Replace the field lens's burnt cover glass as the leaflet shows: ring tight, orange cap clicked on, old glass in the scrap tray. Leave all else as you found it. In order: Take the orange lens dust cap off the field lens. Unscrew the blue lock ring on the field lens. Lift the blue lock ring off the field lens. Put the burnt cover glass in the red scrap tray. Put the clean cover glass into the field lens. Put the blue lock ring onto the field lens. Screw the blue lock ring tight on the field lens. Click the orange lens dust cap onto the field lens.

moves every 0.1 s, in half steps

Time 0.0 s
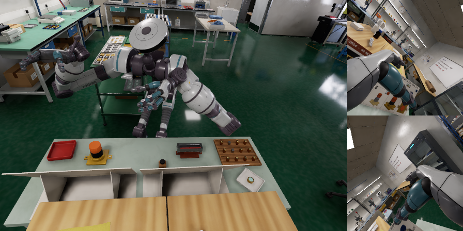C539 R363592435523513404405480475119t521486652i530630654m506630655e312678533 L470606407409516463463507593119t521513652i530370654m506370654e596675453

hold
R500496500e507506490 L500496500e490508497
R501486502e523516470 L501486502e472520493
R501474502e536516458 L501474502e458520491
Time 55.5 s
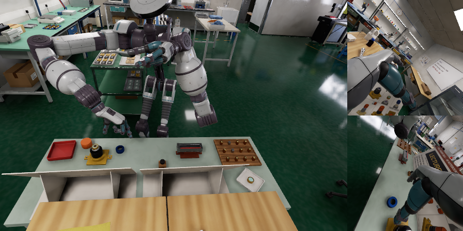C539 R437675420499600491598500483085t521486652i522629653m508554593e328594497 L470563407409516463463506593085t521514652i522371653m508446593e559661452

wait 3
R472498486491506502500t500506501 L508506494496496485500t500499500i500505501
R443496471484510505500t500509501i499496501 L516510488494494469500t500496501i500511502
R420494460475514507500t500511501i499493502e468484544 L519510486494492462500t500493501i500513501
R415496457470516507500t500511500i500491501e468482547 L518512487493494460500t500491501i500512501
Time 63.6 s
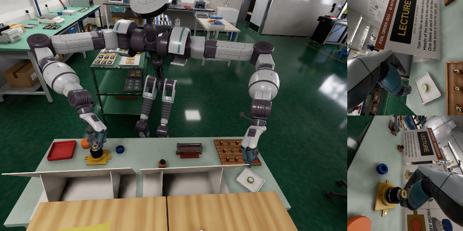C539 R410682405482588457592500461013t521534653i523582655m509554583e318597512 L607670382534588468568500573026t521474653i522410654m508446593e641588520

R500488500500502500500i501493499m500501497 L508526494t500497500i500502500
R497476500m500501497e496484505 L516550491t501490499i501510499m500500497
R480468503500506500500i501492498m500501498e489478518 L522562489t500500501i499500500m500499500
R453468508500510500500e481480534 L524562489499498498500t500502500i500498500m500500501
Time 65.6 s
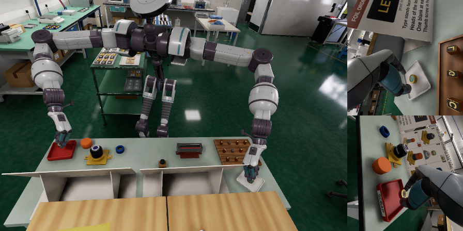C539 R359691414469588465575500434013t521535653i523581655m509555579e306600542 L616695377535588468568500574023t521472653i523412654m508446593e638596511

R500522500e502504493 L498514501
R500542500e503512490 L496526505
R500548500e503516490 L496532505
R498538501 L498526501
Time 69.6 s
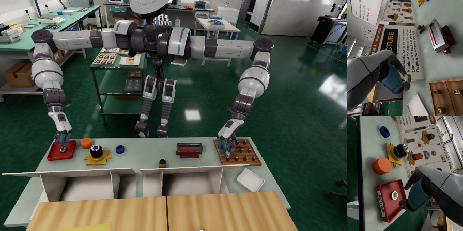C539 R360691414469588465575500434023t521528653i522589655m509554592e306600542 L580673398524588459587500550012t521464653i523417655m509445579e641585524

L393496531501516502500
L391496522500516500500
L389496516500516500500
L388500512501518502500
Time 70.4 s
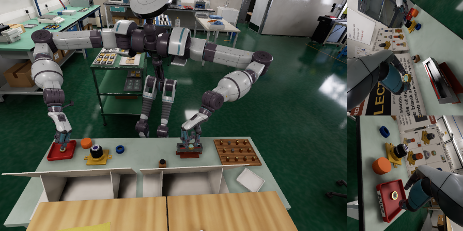C539 R360691414469588465575500434023t521528653i522589655m509554592e306600542 L533672405513588455596500528013t522464653i523417655m509444579e636599505

L390500508500516500500e470548430
L390500508500516500500
L389498509500516500500
L390500511500516500500
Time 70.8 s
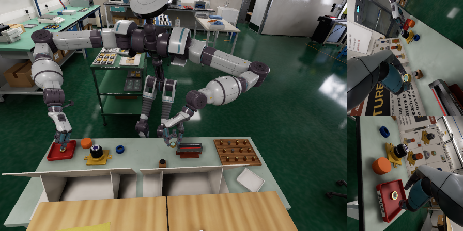C539 R360691414469588465575500434023t521528653i522589655m509554592e306600542 L509672406508588454599500517013t522464653i523417655m509444579e628610489

L390500508498516501500
L390500508498516501500
L389500506500518500500e435540424
L390498503500518500500
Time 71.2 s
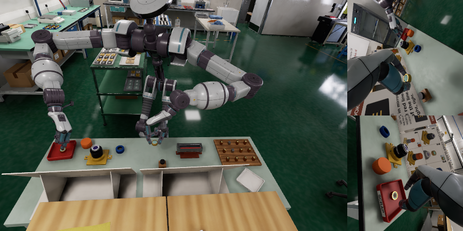C539 R360691414469588465575500434023t521528653i522589655m509554592e306599542 L486672408502588453600500505013t522464653i523417655m509444579e616621473

L391500502500516500500
L391502502501516502500
L390500501500516503500
L389500499498516501500
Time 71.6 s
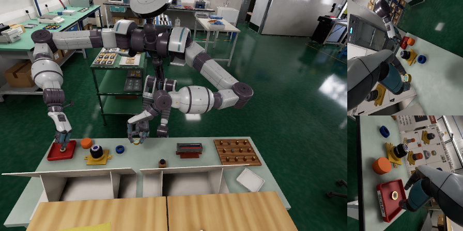C539 R360691414469588465575500434023t521528653i522589655m509554592e306599542 L462672408496588453600500493013t522464653i523417655m509444579e598629458

L389500496498516501500e409520439
L391500495500516500500
L390500493500516500500
L391502495500516500500
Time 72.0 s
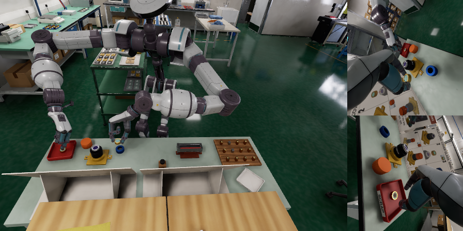C539 R360691414469588465575500434023t521528653i522589655m509554592e306599542 L438673407491588454598500481013t522464653i523417655m509444579e578633446

L391500492498516501500
L393500491498516501500
L400504493500514503500e409502469
L429520496500510503500
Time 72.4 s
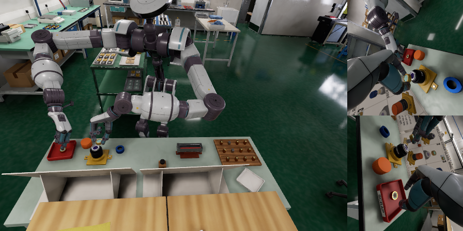C539 R360691414469588465575500434023t521528653i522589655m509554592e306599542 L415673406486588455595500470013t522464653i523417655m509444579e557635438

L463532498498506501500
L490528500
L500508500i502511497
hold
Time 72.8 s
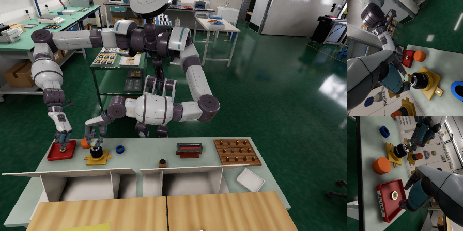C539 R360691414469588465575500434023t521528653i522589655m509554592e306599542 L410678405485588455595500468013t522464653i523417655m509444579e553637438

Lt500491498
hold
hold
hold
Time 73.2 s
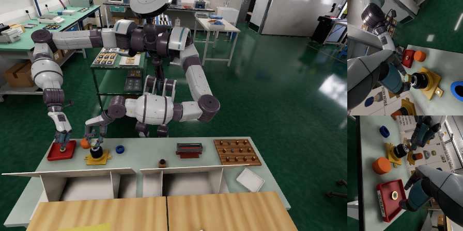C539 R360691414469588465575500434023t521528653i522589655m509554592e306599542 L410678405485588455595500468013t521464653i523418654m509444579e553637438

L503504498
L506510498
L506514498
L503512498
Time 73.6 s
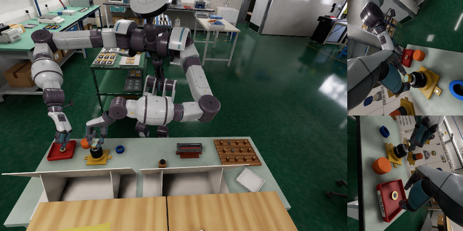C539 R360691414469588465575500434023t521528653i522589655m509554592e306599542 L411680405484588455595500468013t521464653i523418654m509444579e553638438

L502508499
hold
Lt502489498
hold
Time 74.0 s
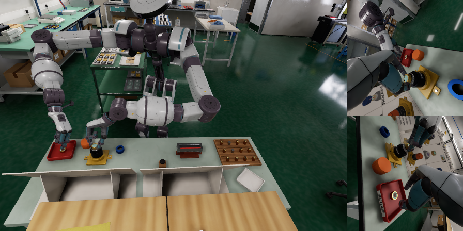C539 R360691414469588465575500434023t521528653i522589655m509554592e306599542 L411681405484588455595500468013t521465653i523418654m509444579e554638438

hold
hold
L498502501
L498506501
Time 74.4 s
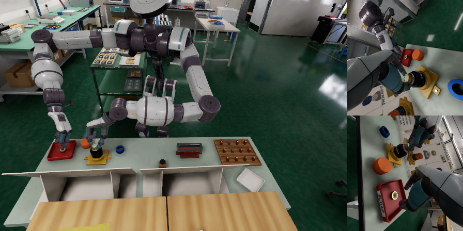C539 R360691414469588465575500434023t521528653i522589655m509554592e306599542 L411681405484588455595500468013t522464653i523418654m509444579e554638438

L500508500
L499508498
L499506498
L500504500
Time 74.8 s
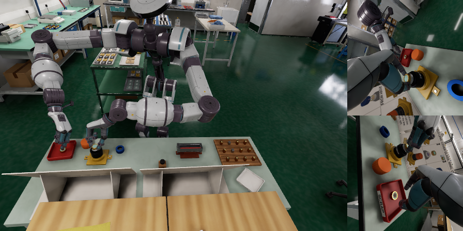C539 R360691414469588465575500434023t521528653i522589655m509554592e306599542 L411682405485588455595500468013t522465653i523418654m509444579e553639439

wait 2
Rt500499500i500502500m500500501
Rt500490502i501512502m499501514
Rt500475502i502524502m498512538
Rt500469500i503532499m496547555
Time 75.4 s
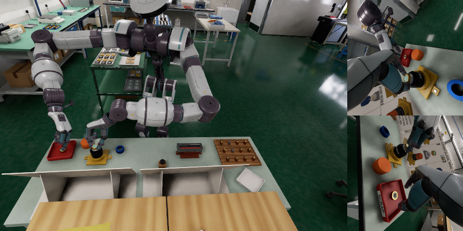C539 R360691414469588465575500434042t521517655i523602657m508555611e306599542 L411682405484588455595500468013t522464653i523418654m509444579e553639439

Rt500469496i505523497m498571544
Rt500481496i506516496m499561520
Ri504508498m501528502
Rm501510499
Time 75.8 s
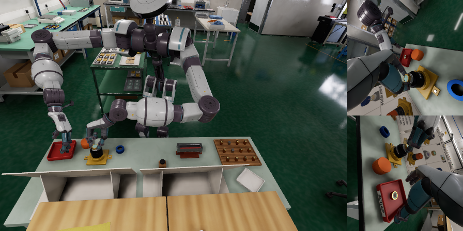C539 R360691414469588465575500434118t521488652i529627654m505625655e306599542 L411682405484588455595500468013t522464653i523418654m509444579e553639439

Rm500504500
hold
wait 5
Rt500509501i500493501m500496500 Lt501494499i501506499
Rt500512501i500490501m500493500 Lt500499500i500501500
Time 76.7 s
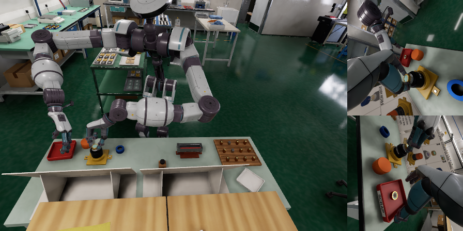C539 R360691414469588465575500434115t521492653i530625654m506628654e306599542 L411682405484588455595500468014t522465653i523417654m509444579e553639439

Rt500513501i500489501m500490500 Lt500501500i500499500
Rt500511500i500490500m500490500
Rt500511500i500490500m500490500 Lt500501500i500499500
Rt500511500i500489500m500489500 Li500499500
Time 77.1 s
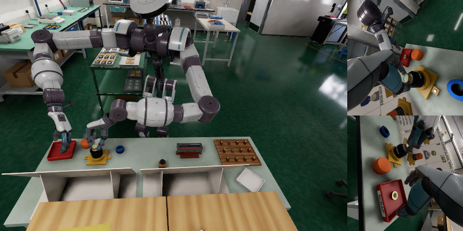C539 R360691414469588465575500434086t521507653i529611655m506615654e306599542 L411683405485588455595500468016t521467653i523416655m509444579e553639439

Rt500511500i500489500m500489500 Lt500504500i499496500
Rt500506500i500489500m500489500 Lt501505500i500495500
Rt500504500i500495500m500489500 Li500497500m500500501
Rt500503500i500496500m500495500 Lt500503500i500499500m500501506
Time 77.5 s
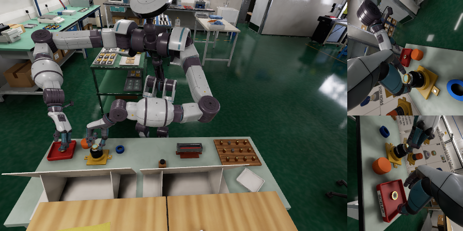C539 R360691414469588465575500434065t521515653i529600655m506601654e306599542 L411683405485588455595500468023t522471654i523411655m509444580e553639439

Rt500503500m500495500 Li499501500m500502509
Rt500501500m500499500 Lm500501509
Rt500505500i500496500m500498500 Lm500500507
Rt500501500i500499500 Lm500500503
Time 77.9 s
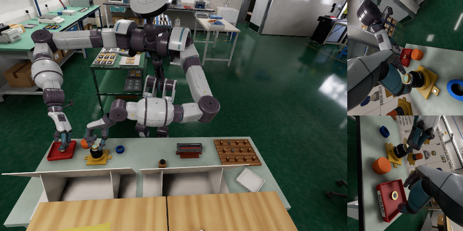C539 R360691414469588465575500434060t521517653i529597655m506599654e306599542 L411683405485588455595500468023t522472654i522412655m509446590e553639439

Rt500504500i500497500m500498500 Lm500500503
Rt500499500i500501500m500499500
L500494500
L500484500
L503466500
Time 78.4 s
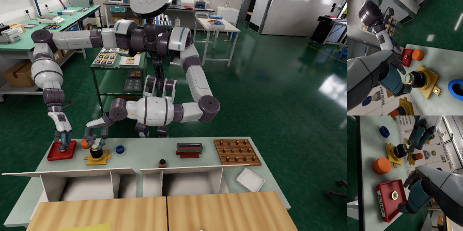C539 R360691414469588465575500434058t521518653i529597655m506597654e306599542 L411680405484588455595500468023t522472654i522412655m509446592e553639439

L508444501
R501486502502498499500 L525436503502496499500
R508460507503492498500e498470504 L559444508502492499500
R523434510506484495500 L588462511502490499500e582474518
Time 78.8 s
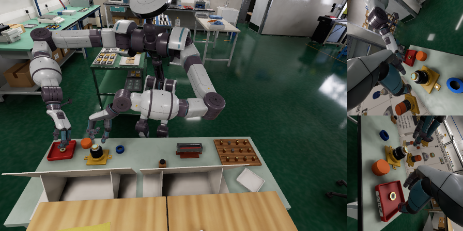C539 R360686415472589465578500437059t521518653i529597655m506597654e305597542 L420668406487588455596500471023t522472654i522412655m509446592e559633438

R546422511512476493500 L605476513502488499500e596478530
R567430509514474492500 L607482512503488500500e598480536
R586460508515474494500 L607488512503488500500e598482544
R598484506515474494500 L604488512502488499500e596480548
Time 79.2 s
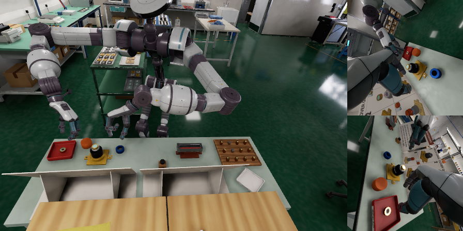C539 R376674417482593469588502452059t521518653i529597655m506597654e307589539 L442664409490589455598501480023t522472654i522412655m509446592e580629446

R605492503515476494500 L604486512502488499500e594474552
R606500505516476495500 L605488513502488499500e592472556
R605500503514476495500 L608486513502488499500
R604498504512478496500 L607486512502488499500
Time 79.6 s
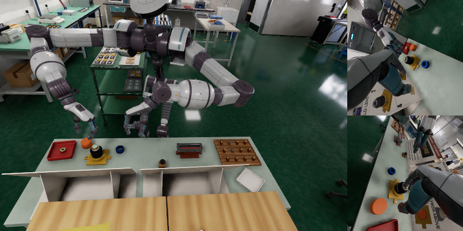C539 R398674417490596476595502468059t521518653i529597655m506597654e312589524 L465661411494589454599500488023t522472654i522412655m509446592e599623458

R602500506512478496500e537504427 L604486512503486500500
R604500504514478495500e542504423 L604486512503486500500
R602500503514478495500e546508422 L605486513503488498500
R600508502514476495500e549516423 L605486513502488499500
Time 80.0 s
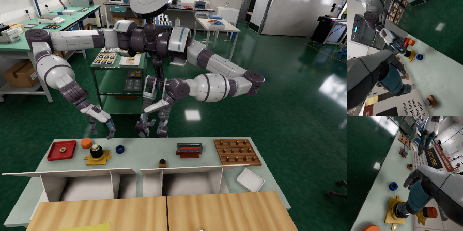C539 R418674419495598483598502482059t521518653i529597655m506597654e320590509 L485659414498589455600500497023t522472654i522412655m509446592e617615474

R594520502515472496500e553526425 L604484512502488499500
R580544502518470497500e556544428 L600486512502488499500
R556564498518470497500e555554436 L587486509502490499500
R532578499516474498500e545560451 L563496507503492500500
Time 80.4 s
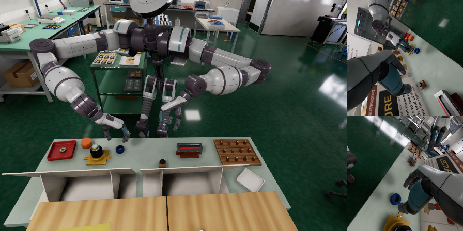C539 R435682419500600494600501504059t521518653i529597655m506597654e332598493 L506656416502589455600500505023t522472654i522412655m509446592e630604492

R512566496512480499500e533548467 L531496501
R500544497507488500500
R499522498
hold
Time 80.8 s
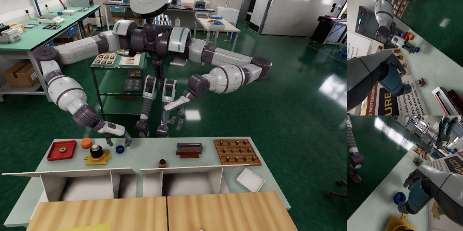C539 R436693419500600501599500514059t521518653i529597655m506597654e337605489 L510655416503590456600500507023t522472654i522412655m509446592e632602496

hold
hold
hold
R497524500
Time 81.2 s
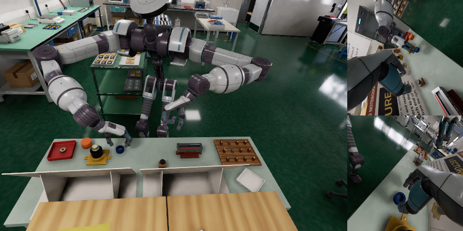C539 R436693419500600500599500514059t521518653i529597655m506597654e337605489 L510655417503590456600500507023t522472654i522412655m509446592e632602496

R497548502
R498554501e508526497
R500540500e508514494
R500522500e505508496
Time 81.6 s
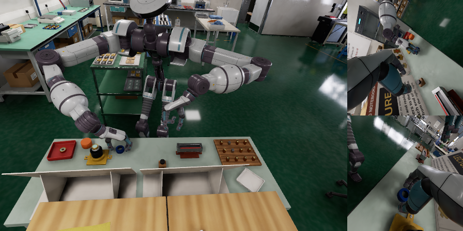C539 R436703419500600501599500514059t521518653i529597655m506597654e338610488 L510655417503590456600500507023t522472654i522412655m509446592e632602495

hold
hold
R500500500t500502500i500498500m500498500
Rt500505500i500495500m500495500 L500500500
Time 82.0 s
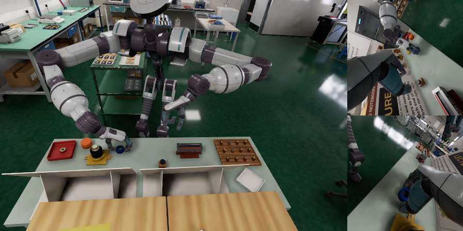C539 R436703419500600500599500514057t521519653i529596655m506596654e338610488 L510655417503590456600500507023t522472654i522412655m509446592e632602495

hold
Rt500504500i501495500m500495500
Rt500504500i501495500m500495500
Ri500495500m500495500
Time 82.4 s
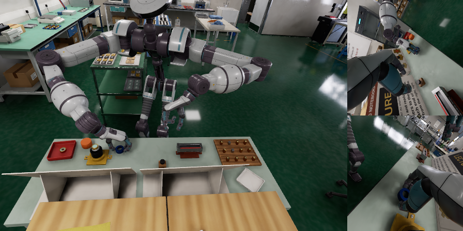C539 R436703419500600500599500514045t522524653i530590655m506589654e338610488 L510655417503590456600500507023t522472654i522412655m509446592e632602495

Rt500503500i500495500m500495500
Rt500499500i500499500m500495500
Ri500499500m499500500
Rt500509499i500494499m500499500
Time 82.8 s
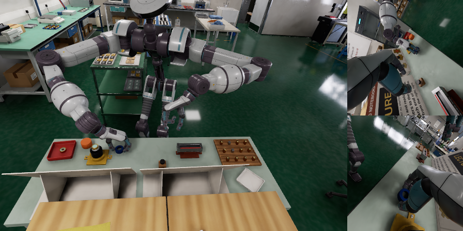C539 R436703419500600500599500514044t522523653i530588655m505587655e338610488 L510655417503590456600500507023t522472654i522412655m509446592e632602495

Rt501519496i500488497m500496498
Rt502525495i499485496m501493498
Rt502523495i499485496m500493497
Rt502523495i499484496m500492498
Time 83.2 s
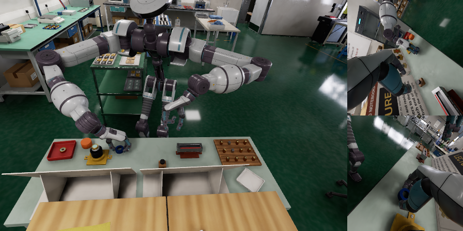C539 R436703419500600500599500514039t522527653i530587655m505586654e338610488 L510655417503590456600500507023t522472654i522412655m509446592e632602495

hold
Rm501492498
hold
hold
R500476500500484500500
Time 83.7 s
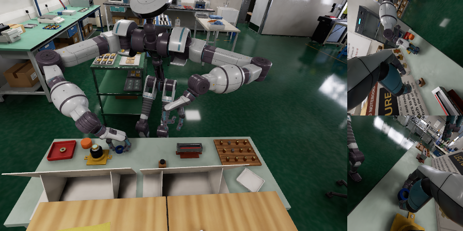C539 R436703419500600500599500515039t522526653i530586655m506586654e338610488 L510655417503590456600500507023t522472654i522412655m509446592e632602495

R500452500500470500500
R500438500500464500500
R500438500500464500500e517472480
R499438498500464500500e520468477
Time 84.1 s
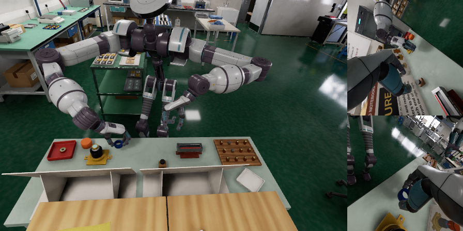C539 R436690419500600500592500539039t522526653i530586655m506586654e340607485 L510655417503590456600500507023t522472654i522412655m509446592e632602495

R496442498500464500500e523472475
R492448496501464502500
R487456492501464502500
R480460487501462502500
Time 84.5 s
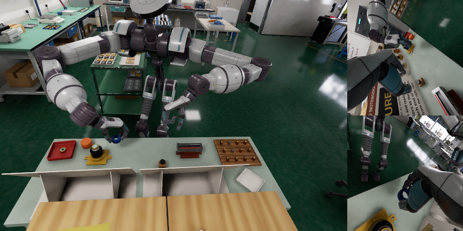C539 R434680418500600500579500562039t522526653i530586655m506586654e344602481 L510655417503590456600500507023t522472654i522412655m509446592e632602495

R474466485501462502500e524482482
R467474483501464502500e524482482
R463482481501464502500e524486482
R457492477501464502500e524492482
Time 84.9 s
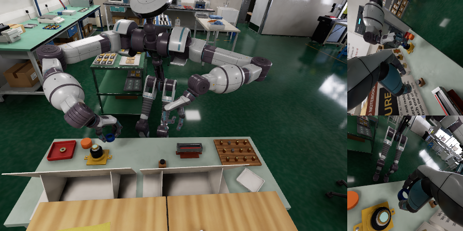C539 R428675415500600500562500578039t522526653i530586655m506586654e349599477 L510655417503590456600500507023t522472654i522412655m509446592e632602495

R452494473500462500500e524494482
R447496470500462500500e524494482
R445500471500464503500e524494482
R449502473500464503500e524494485
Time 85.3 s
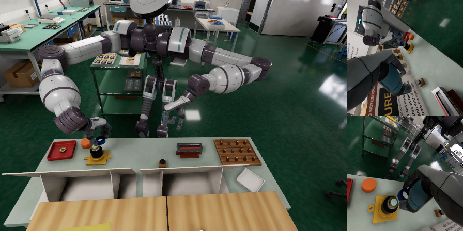C539 R417675409501600500539499592039t522526653i530586655m506586654e353599474 L510655417503590456600500507023t522472654i522412655m509446592e632602495

R453504475500464503500e524494485
R468514481500464503500e525500483
R484524489500468503500e524504485
R495518496500480503500
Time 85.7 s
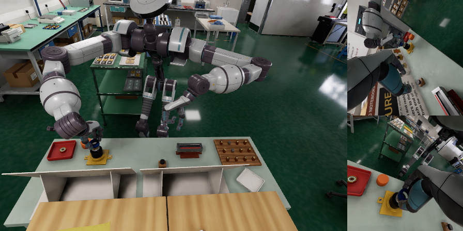C539 R410678405500600500513500599039t522526653i530586655m506586654e358599471 L510655417503590456600500507023t522472654i522412655m509446592e632602495

hold
R500500500500498500500
hold
hold
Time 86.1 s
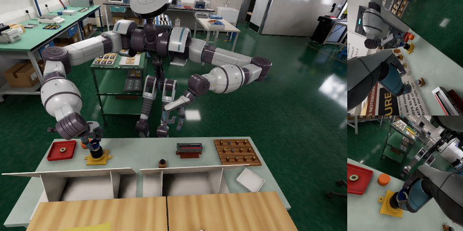C539 R410678405500600501512499599039t522526653i530586655m506586654e359599471 L510655417503590456600500507023t522472654i522412655m509446592e632602495

R500506500498500501500
R500514500
R500516500
R499516498
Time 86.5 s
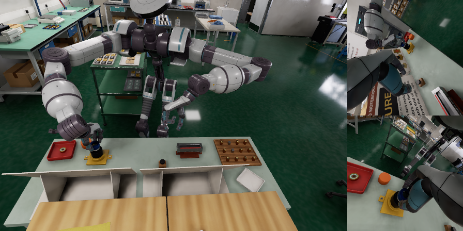C539 R410680405500600500511500599039t522526653i530586655m506586654e359600471 L510655417503590456600500507023t522472654i522412655m509446592e632602495

R499514498
R500514500
R500508500
R500504500
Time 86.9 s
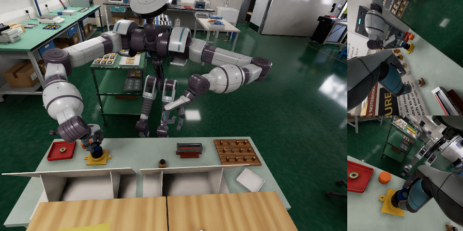C539 R410682405500600500511500599039t522526653i530586655m506586654e359601470 L510655417503590456600500507023t522472654i522412655m509446592e632602495

hold
hold
R500504500500546500500e476506515
R501504502500592500500
R501502502502612499500e424516555
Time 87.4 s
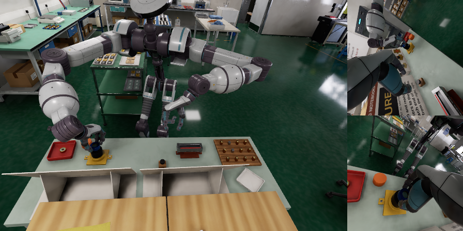C539 R410682405499600500542501591039t522526653i530586655m506585654e354603474 L510655417503590456600501507023t522472654i522412655m509446592e632602495

R498502501502614499500e415508564
R501502502500616497500
R501502502499616498500e405496587
R501502502499610498500
